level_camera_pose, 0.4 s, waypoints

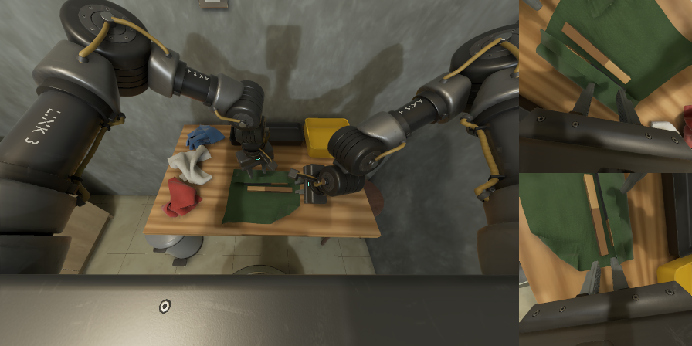R 135 523 306, -25 88 41, 2 -42 91, 20. L -7 520 366, 7 100 3, -91 8 -41, 40. Base. Head 0 55. Camera 602, 0 82 57, 100 0 0
R534631326475588541502458591020 L498630342507600503409508459040 B500500500 E500500

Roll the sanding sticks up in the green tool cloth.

L503632345501600500401501488040
